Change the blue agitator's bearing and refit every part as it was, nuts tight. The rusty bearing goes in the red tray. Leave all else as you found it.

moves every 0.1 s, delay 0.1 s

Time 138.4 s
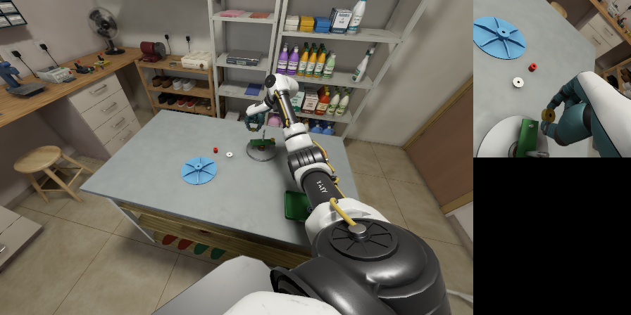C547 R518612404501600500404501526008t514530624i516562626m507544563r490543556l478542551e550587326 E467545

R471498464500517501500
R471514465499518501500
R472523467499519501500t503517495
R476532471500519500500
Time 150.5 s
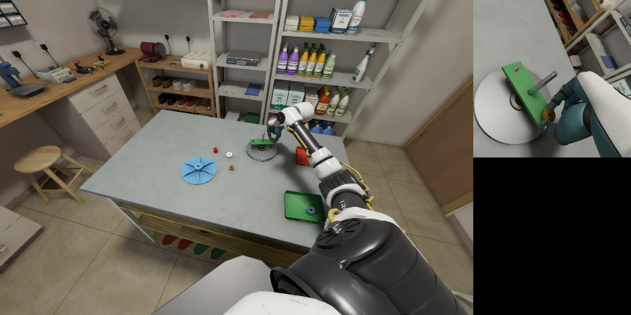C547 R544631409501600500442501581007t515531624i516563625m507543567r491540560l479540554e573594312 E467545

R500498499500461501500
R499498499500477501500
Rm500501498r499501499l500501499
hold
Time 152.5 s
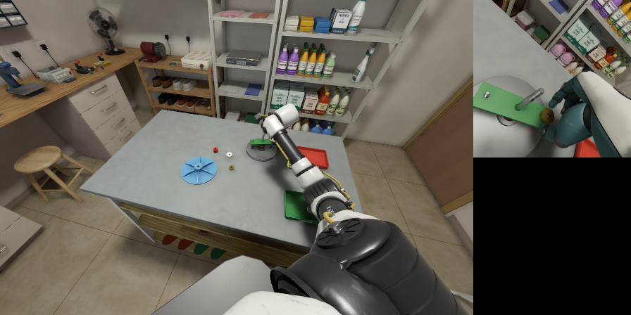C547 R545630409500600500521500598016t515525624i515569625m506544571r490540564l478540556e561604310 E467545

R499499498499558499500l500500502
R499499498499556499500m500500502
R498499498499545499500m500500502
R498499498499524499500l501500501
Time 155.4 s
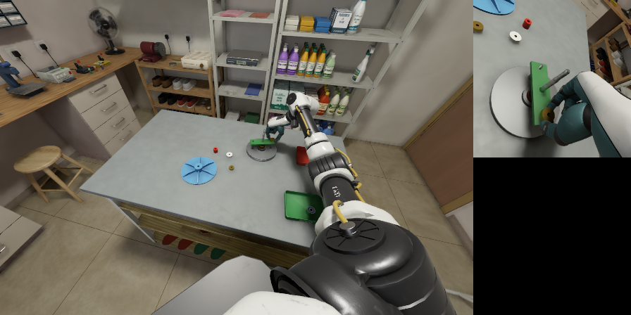C547 R545631409500600500410500543008t515530624i516562625m507544568r491540559l479540554e564587321 E467545

Rm500500497l500501498
R499497498500501500500t503513497i502486496
R499497498500504500500t501505499i501495499m500501500l500500501
R499497498500509500500t500499500i500501500m500500502r500500501
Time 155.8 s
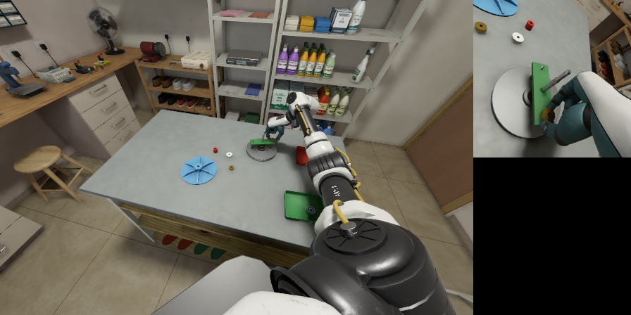C547 R544631408500600500409500542008t515530624i516562625m507544564r491541557l479541552e563587321 E467545

R500497498500520499500t500498500i500503500
R500497498500531499500t501496500i500504500
R500497498501538500500
R500497498501541500500t501499500
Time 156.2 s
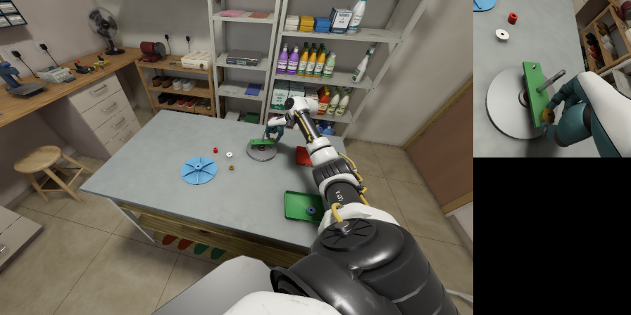C547 R544630409501600499423501563012t514527624i516565626m507544566r491541558l478541553e569591316 E467545

R499498499500544500500i499502500m500500502r500500502l500500501
R499498499500547500500r500498503l500499504
R498498499501548500500t500499500m500500502r500499506
R499499499501551500500t500499500i500501500m500500502l501499504
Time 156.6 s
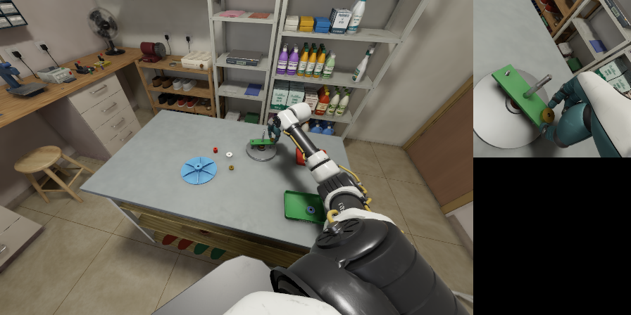C547 R544630409500600499472501596015t515526624i515568626m507544568r491540560l478540554e571598310 E467545

R499499499500556500500
R500499498499558500500m500500502r499500502l500500502
R499499498499559499500m500500502r499500501
R498499498500557499500r500501501l500500501
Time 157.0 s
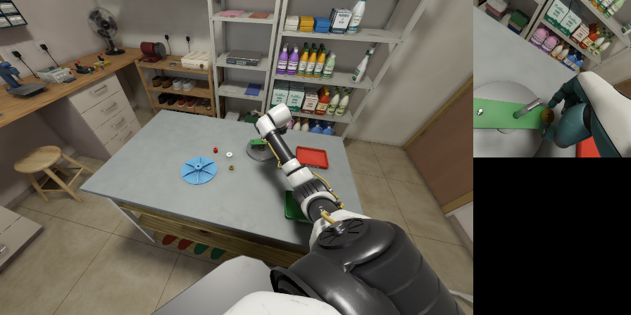C547 R545630409499600500545500589016t515525624i515569626m507544570r491540565l479539558e553606311 E467545

R498499498500555499500m499500502r500501501
R499499497499541499500m499500502
R499498497499521499500m500500502
Rm500500502
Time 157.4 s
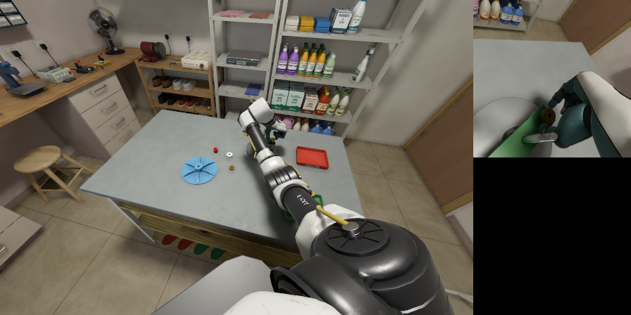C547 R545630409500600500593500538016t515525624i515569626m506543572r490540566l479539559e533599320 E467545

hold
hold
R499498499500496500500t500505500i500494500
R500498499500491500500
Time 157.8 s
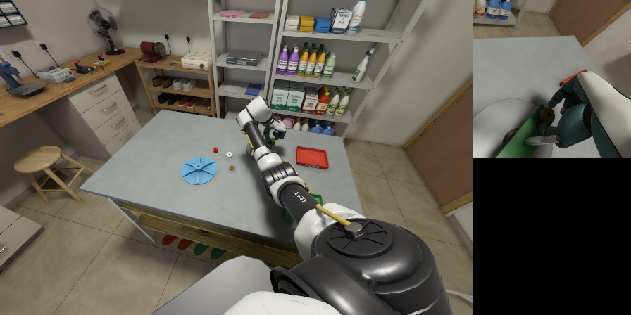C547 R545630408500600500594500533016t515525624i515569626m506543574r490540566l479539559e531598321 E467545

R501498499500480500500t500505500i500493500
R501498499500468500500t500504500i500493500
R500499498500456501500t500503499i500495498
R500499498500447501500t501510497i502489496m500500498r500500498l500500498
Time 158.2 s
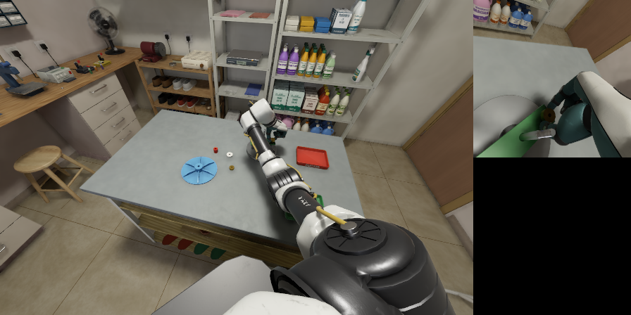C547 R545630409500600500583500556009t515529625i515563626m506543574r490540566l479539559e538603317 E467545

R500499499500442500500t501516495i503484494m500500497r500500497
R500498499500441500500t501517495i503483494l501500497
R499497498500443500500m500500497r500500497
R499498498500445501500m500500497r500500497l501501498
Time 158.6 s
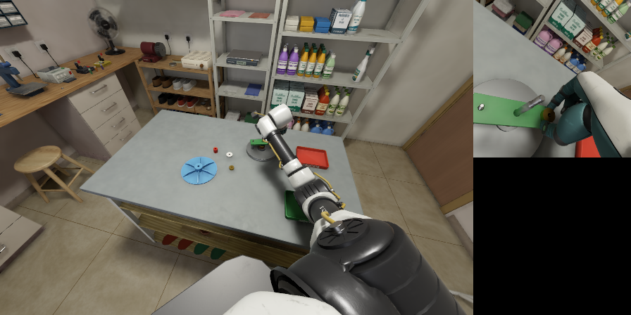C547 R545631409501600500521500598008t516530624i516562625m506544571r490540564l479539557e560605310 E467545

R499498499500449501500m500500497l500500498
R500497499500454501500m500500497r500500497l500500498
R500498499500456501500
R500498499500458501500m500500497r500501497l500501498
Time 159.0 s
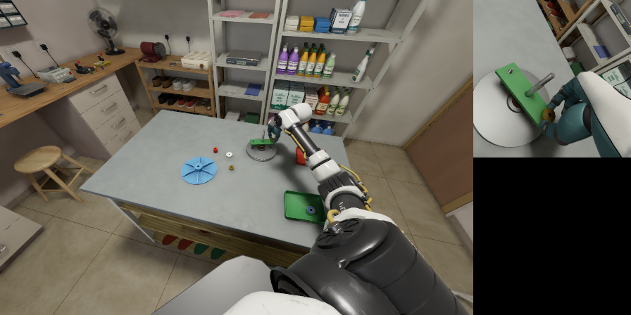C547 R544631409501600500452501588007t515530624i516562625m506544568r490540560l479540555e573595311 E467545

R500498499499458501500
R500498498499464501500m500500497r500501498l500501498
R499498498500478501500
hold
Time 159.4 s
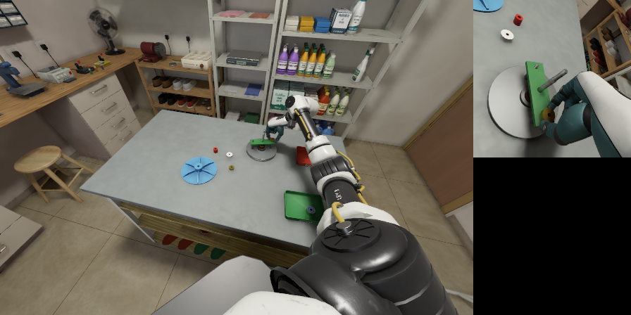C547 R545631409500600500413501549007t516530624i516562625m506544565r490541558l478541552e565588320 E467545

R500498498500499500500t500516495m500501499r499501499l500501499
hold
hold
R499498498500504500500t500514496i502486496r500501499
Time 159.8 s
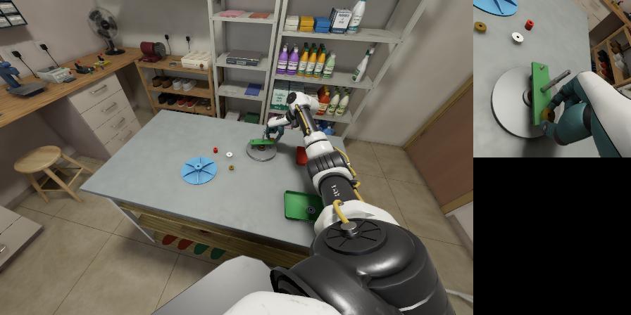C547 R545631409500600500409500542008t516530624i516562625m506545563r490542556l478542551e563587322 E467545

R499498498500510500500t500506498i501494498
R500497499500521500500t500499500i500501500r500499500
R500497499500531500500t501497500i500503500r500499501
R500497498500538500500t501496500i500505500
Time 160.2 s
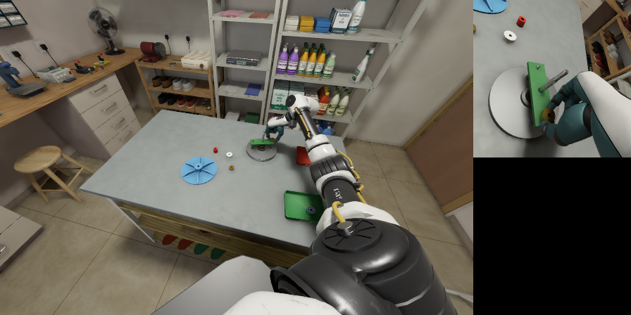C547 R544631409500600499416500555010t515529624i516563625m506545563r490542556l478542551e567589318 E467545

R499497498501541500500
R499498498501544500500i500503500m500500501l500500501
R498498498500546500500t499499500m500499505r500500502l501498503
R499498498500548500500t499500500i499501500m500498507r500499506l501497504
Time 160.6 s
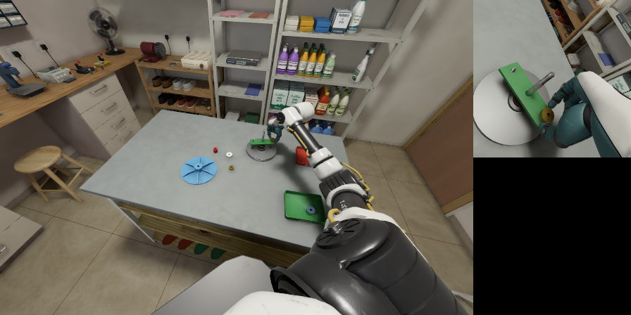C547 R545630409500600500458500591016t516525624i516567625m506545563r490541557l478542551e573596310 E467545

R499498499500552500500m500499507r500499505l500499504
R499499499500556500500m500500503l500499503
R499499499500559500500m500500502r500500502
R499499498499559499500m500500502r500500502l501500502
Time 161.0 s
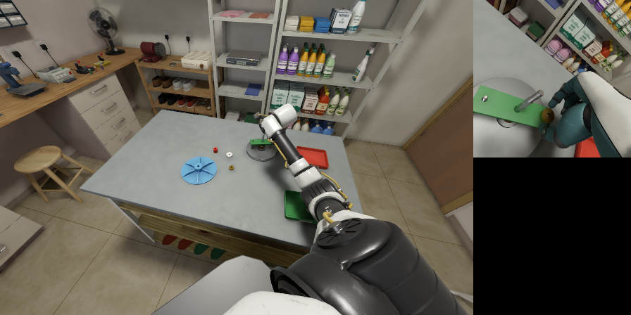C547 R545630409499600500528500596016t515525624i515569625m507543571r490540562l478540556e559605310 E467545

R499499498499557499500r500500502
R498500498499555499500m500500502r500500502l501500502
R498499497499539499500m500500502r500500502l500500502
R498498497499519499500m500501502
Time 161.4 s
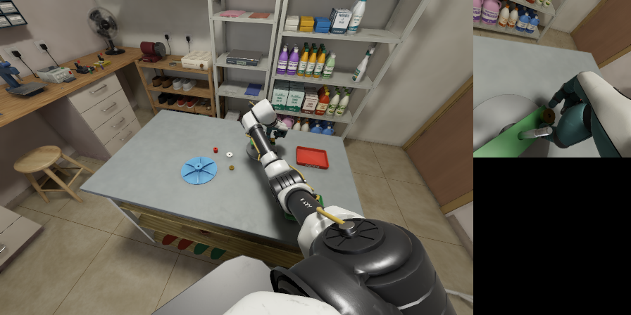C547 R545631409499600501588500548015t515525624i515569625m507543572r490540564l479539558e536601318 E467545

R500498497l500500501
hold
hold
hold
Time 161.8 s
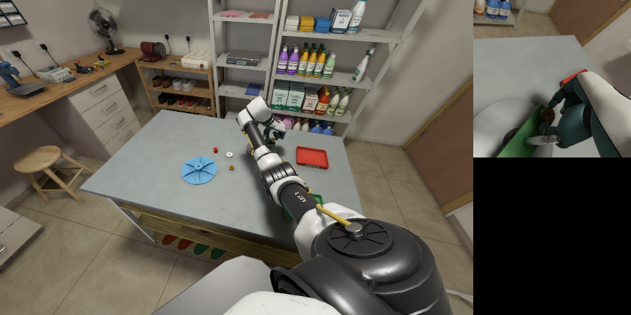C547 R545630408500600500595500532016t515525624i515569625m507544574r490540566l478539560e531598321 E467545

hold
R499499499
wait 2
R499498499500496500500t501501500i500498500
R500498499500491500500t500504500i500495500
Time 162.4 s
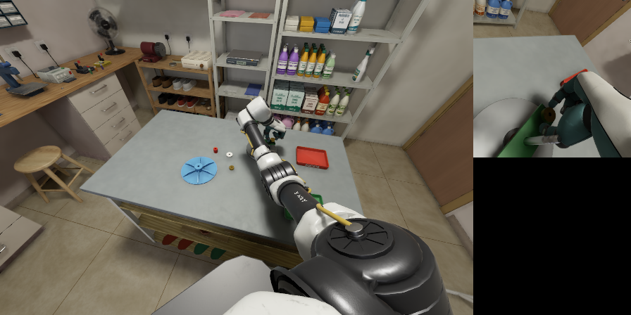C547 R545631409500600500594500533015t515526624i515569625m507544574r490540566l478539560e531598321 E467545

R500498499500480500500t500504500i500495500
R501498499500468500500t500504500i500495500
R501498498500456500500t500501500i500499500
R501497498500447500500t500504499i501494498m500500499l500500499
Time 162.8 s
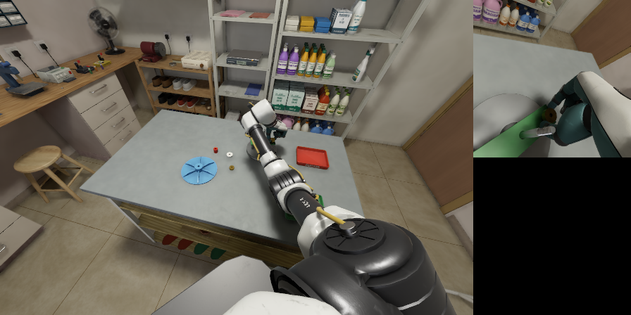C547 R545631409500600499578500562010t515528624i515564626m507544574r490540566l478539560e538602317 E467545

R500497498500442500500t500511497i502489497m500500497r500500497l500500497
R500497499501441501500t501517495i503483495l501500497
R499496499501444501500t500516495m500500497r500500497
R499496499500445501500t500517495i502484495m500500497r500500497l501501498
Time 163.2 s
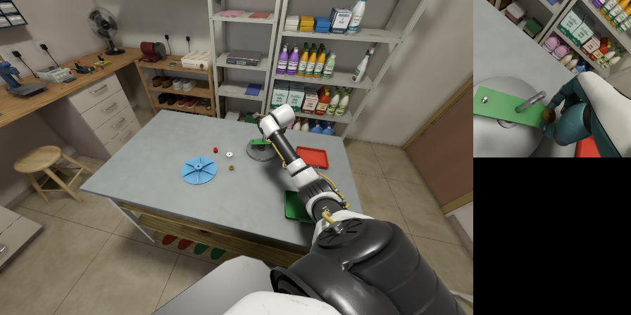C547 R545631409501600499511500599008t516530624i516562625m507544572r490540563l479539557e560605310 E467545

R499496499500449501500m500500497l501501498
R500496499500453501500m500500497r500500497l500500498
R500496499500456501500m500500497r500500497l500500498
R500496500500457501500
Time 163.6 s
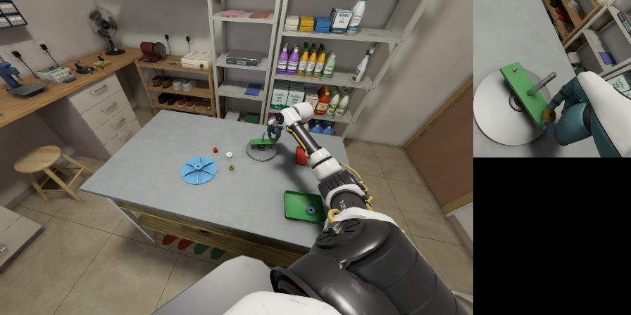C547 R544631408501600499445501584008t516530624i515562625m507544568r490540560l479540555e572595311 E467545

R500496500500457501500m500500497r500501497l500501498
R499496499501464501500
R499496498501479501500t499517495m500500497l500501498
R499496498
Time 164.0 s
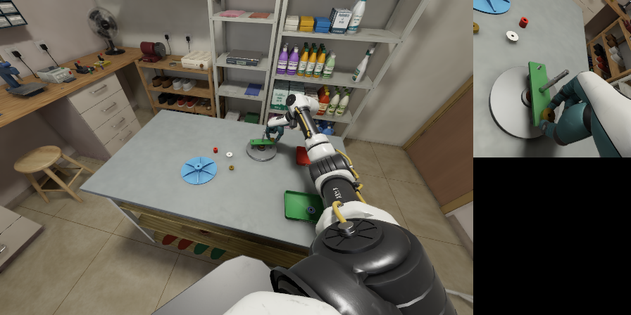C547 R544631409500600500410500545008t517530624i515562625m507544565r490541557l478541552e565588320 E467545

Rm500501498r499501499l500501499
hold
R499496499t498514496i502488496
R500496499500504500500t500505499i501495499r501500500
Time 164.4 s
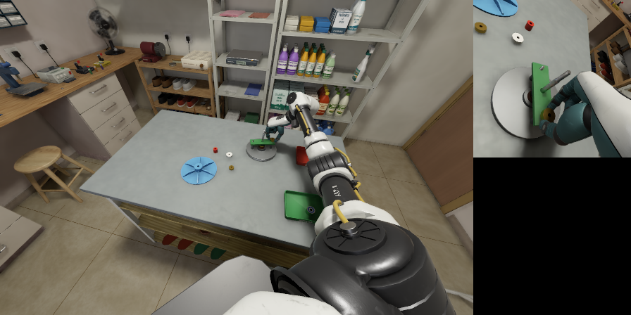C547 R544631409500600500409500542008t517530624i515562625m507545563r490542556l478542551e564587321 E467545

R500496499500509500500t500499500i500501500m500499501l500499500
R501496499500520499500t500497500i500503500
R501497499500530499500t500496500i500505500r500499500
R500498498500538500500
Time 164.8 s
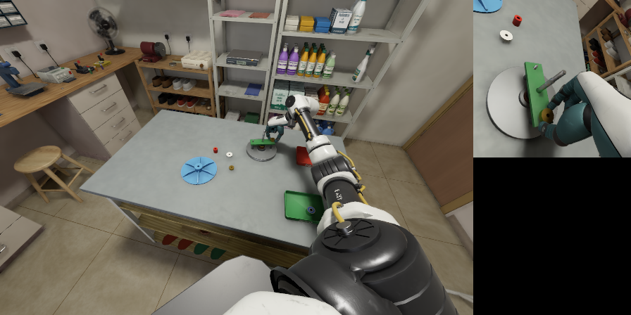C547 R545630409501600500419501558012t517526625i515564626m507544563r491542556l478541551e567589319 E467545

R499498498500542501500i500503500r500500501l500500501
R499498498500544501500t499500500m500499505r500499504l501499503
R499499498500546500500m499500506
R499499498500548500500m499500506r499499506l501499505
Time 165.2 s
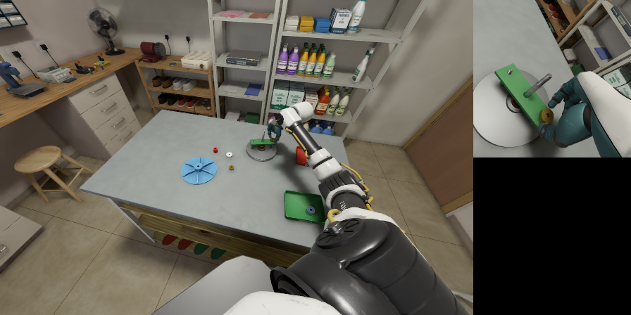C547 R545630409500600499464500593016t516525625i515568626m507543566r491540559l478540553e573596311 E467545

R499499499500551500500t499500500m499500506
R499499499500556499500l500499504
R499500498500559499500i499500500m500500502r500500502
R499500498500559499500m500500502r500500502l500500502
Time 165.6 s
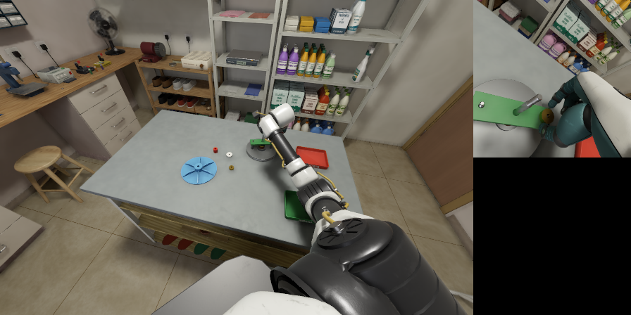C547 R545630409499600500536500593016t515525625i516568626m506543573r490540564l478539558e559605310 E467545

R499500498499557499500
R498500498499555499500
R498499497499542499500
R499498497499521499500r500500501
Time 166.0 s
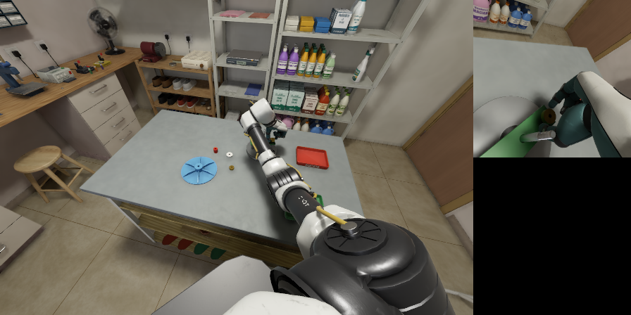C547 R545631409500600501591500542016t515525625i515569626m506543574r490540565l478539559e536601318 E467545

R500498497
hold
hold
R499498499500496500500t500506500i500494500
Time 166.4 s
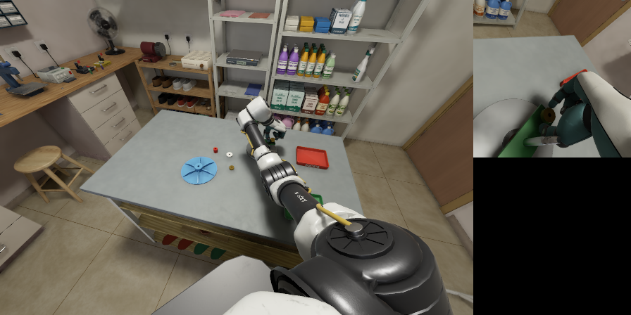C547 R545631409500600500595500532016t515525625i515569626m506543574r490540566l478539559e531598321 E467545

R500498499500490500500
R500499498500480500500t500506500i500493500
R500498498500468501500t500503500i501493500
R501498498500456501500t500507498i501493498m500501499r500501499
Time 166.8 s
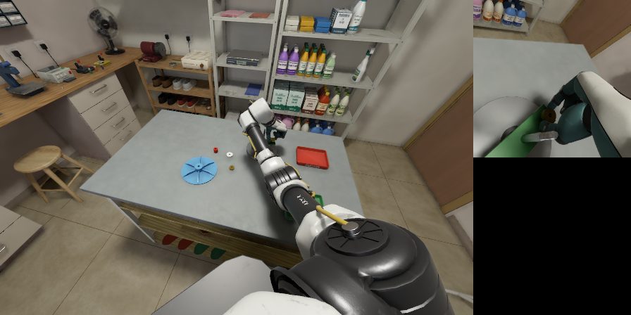C547 R545631409500600500587500550009t515530625i515564626m506543574r490540566l478539559e535600319 E467545

R501498499500447500500t501512496i502486495m500500497r500500497l501500498
R500498499500443500500t501519493i503483493
R499497499500442500500m500500497r500500497l501501497
R499497498500443501500t501519494i503483494m500500497r500500497
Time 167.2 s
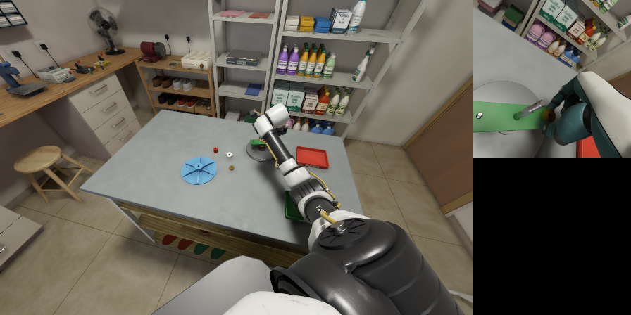C547 R545631409500600499531500595007t516530624i515562625m506543572r490540564l479539557e554606311 E467545

R499496499500445501500m500500497r500500497l501500498
R500496499500449501500m500500497r500500497l500500498
R500496499500454501500
R500496499500456501500m500500497r500501497l500500498
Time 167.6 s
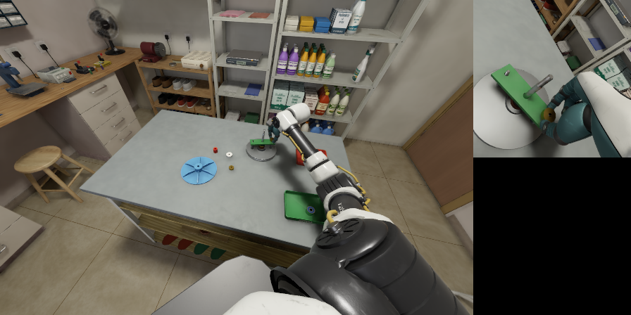C547 R544631408501600499459501591007t516531624i516562625m506544568r490540560l479540555e571598310 E467545

R500496499500457501500
R500496499500457501500t500518494m500500497r500501498l500501498
R499496499500464501500
R499496498500479501500m500501497r500501498l500501498
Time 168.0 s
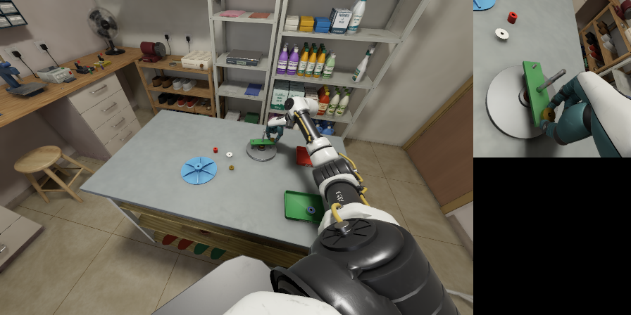C547 R545631409501600499415501553007t516530624i516562625m506544565r490541558l478541552e568590317 E467545

R499496498
hold
R499496499500500500500r499502499l500501500
hold
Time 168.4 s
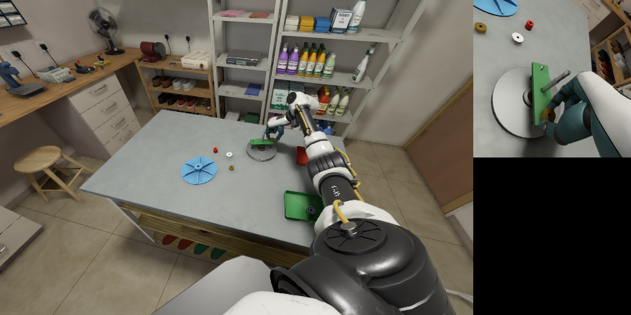C547 R544631408500600499409500542008t516530624i516562625m506545563r490542556l478541551e563587321 E467545

hold
R500496499501504500500t500515496i502486496
R500496499501510500500t500506499i501495499
R501496499500521500500t500499500i500501500r500499500
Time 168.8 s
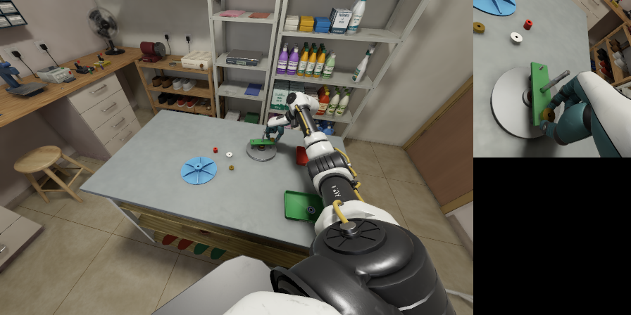C547 R544630409500600500411500545008t516530625i516562626m506545563r490543556l478542551e564587321 E467545

R501497499500531500500t500497500i499503500
R501497498500538500500t500496500i499505500
R499498498500542500500t500496499i500506499m500500502r500498503l501498502
R499498498500544500500t500498500m500499507r500498506l500499503
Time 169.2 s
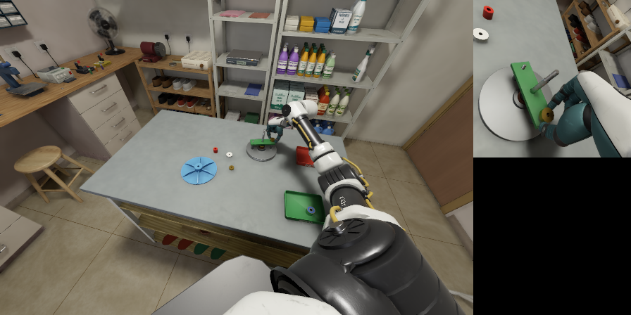C547 R545630409500600499438501579014t516526625i515566626m506545563r490542556l478542551e572592314 E467545

R498499498500547500500i500502500m500500507l501498505
R499499498500549500500t499500500m500500506l500499503
R499499499500552500500m500500502r500500502
R500499499500556499500m500500502r500500502l501499503
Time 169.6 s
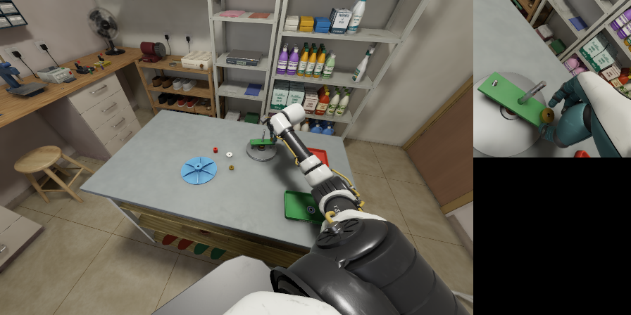C547 R545630409500600500499500600017t515525624i515570626m506544570r490540562l478540556e568600309 E467545

R499500498500559499500m500500502
R498500498500559499500m500500502r500500502
R498500498499557499500m500500502r500500502l500500502
R499500498499554499500m500500502r500500502
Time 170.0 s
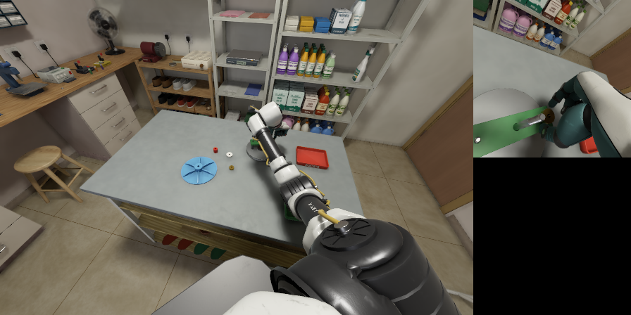C547 R545630409499600501571500570017t515525624i515569626m506544572r490540564l479539558e546605313 E467545

R499500497499539499500
R499499497499519499500
hold
R500498498500501500500t501500500
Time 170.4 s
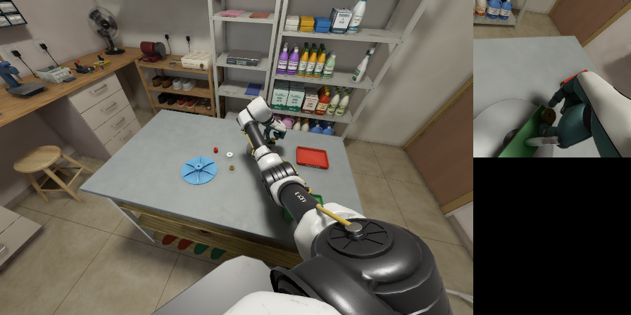C547 R545631408500600500594500533017t514525624i515569626m506544574r490540566l479539560e532598321 E467545

R499498498
hold
R499498498500498500500t500505500i500494500
R499498498500495500500
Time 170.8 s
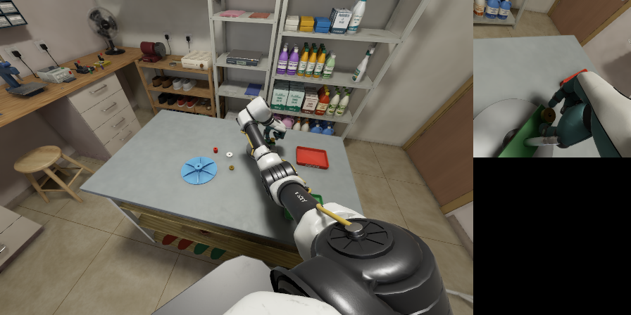C547 R545631408500600500595500532016t515525624i515569626m506544574r490540566l479539560e531598321 E467545

R500498498500489500500t500504500i500494500
R500498499500478500500t500504500i500494500
R501498499500465500500t500500499i500497499
R501498499500453501500t500507498i501491497m500500499r500500499l500500499
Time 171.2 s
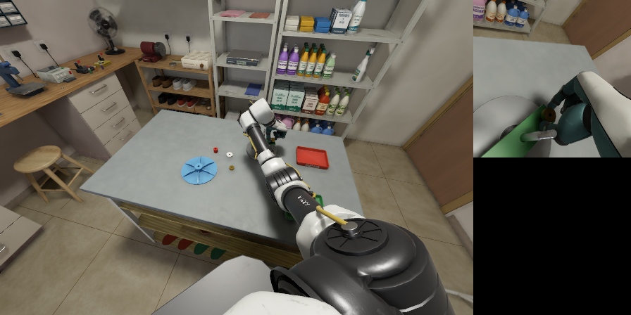C547 R545631408500600500585500552010t515529625i515564626m506544574r490540566l479539560e535601318 E467545

R500498499500446501500t501514496i502486495m500500497r500500497l501500497
R499497499500443500500t501518495i503484495
R499496498500442500500m500500497r500500497l501501497
R499496498500443501500i503484495m500500497r500500497l501501497
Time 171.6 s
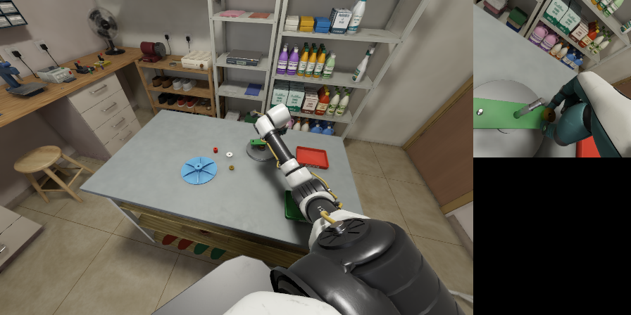C547 R545631409501600499527501596008t515530624i516562625m507544571r490540563l479539557e555606311 E467545

R499496499500445501500m500500497
R499496499500450501500i502483494m500500497r500500497l500500498
R500496499500454501500
R500496499500457502500t502516495m500500497r500501497l500500498
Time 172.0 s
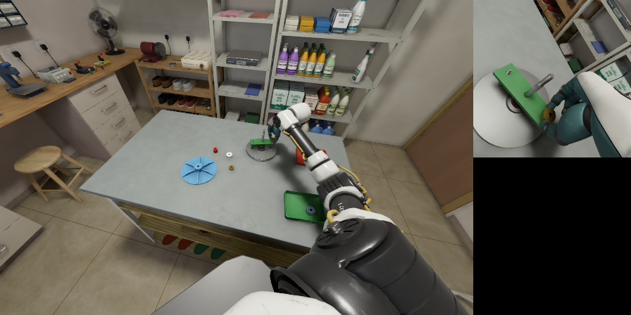C547 R544631408501600499456501590008t515531624i516563626m507544568r490540560l479540554e572597310 E467545

R500496499500457501500
R500496499500457501500
R499496498501466501500m500500497r500501498l500501499
R499496498501482501500
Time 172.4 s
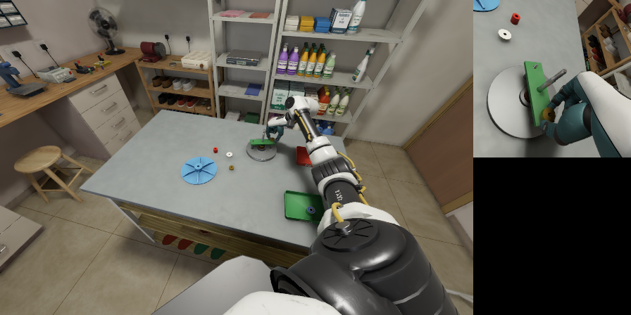C547 R545631409500600499414501550008t516530624i515562625m507544565r490541558l479540553e567590318 E467545

hold
Rm500501499r500502499l500501499
hold
R499496498500501500500t501512497i502488497r500501500
R500496498500505500500t500503499i500497499m500499500r500499500
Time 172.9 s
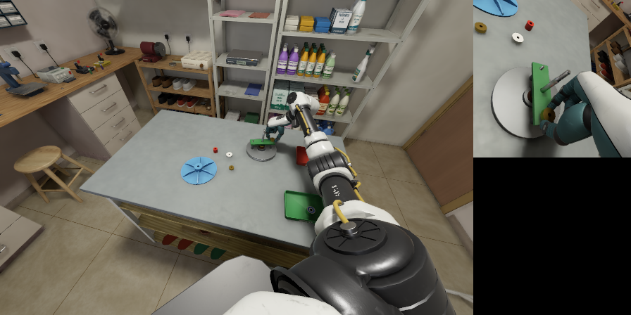C547 R544631408500600500409500542008t516530624i515562625m507545562r490543556l478542551e564587321 E467545

R500496499500511500500t500499500i500501500l500499501
R501497499500521499500t500497500i500504500r500499500
R501497498500531499500t500496500i500505500
R500498497500539500500
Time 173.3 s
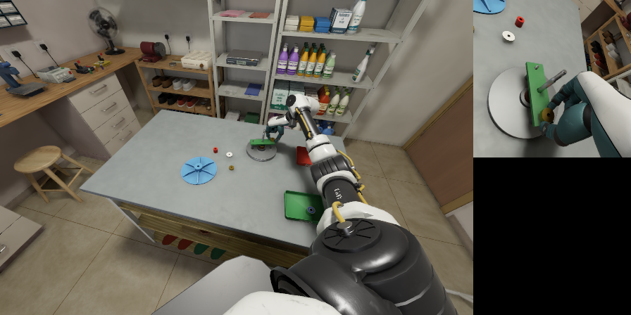C547 R545630409500600500417500556011t515528624i515564626m507544562r490542556l478541552e567589318 E467545

R499498498500542501500t500499500m500499504r500499502l501500502
R499498499500544500500i500501500m500499507r500499506l501500503
R499499499500546500500m500500509r500499505l501499503
R498499498500549500500l501498503
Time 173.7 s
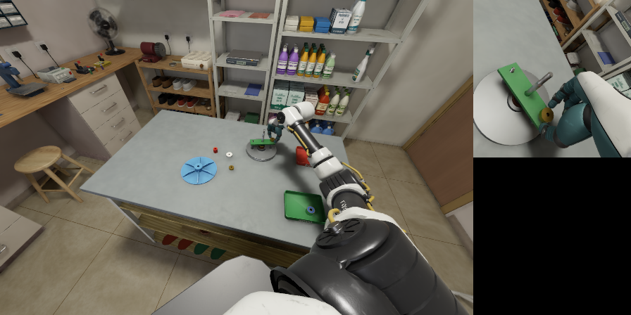C547 R545630409500600499459501591015t515525624i515568626m507543566r491541559l478541553e573596310 E467545

R499500498500553500500m500500502r500500502l501498503
R499499498500557499500m499500502r500500502
R499500498500559499500m499500502l500500502
R499500498499559499500r500500502
